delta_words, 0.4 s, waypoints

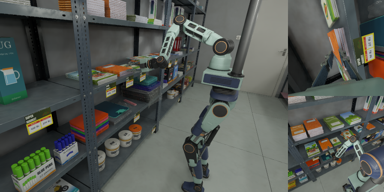R -102 266 1220, -84 27 47, 23 96 -14, 24. Base. Camera 1263, 2 38 93, 100 -5 0

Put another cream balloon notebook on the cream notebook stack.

R right 9 up 3 away 2 tipaway 1 tipleft 1 B500500500
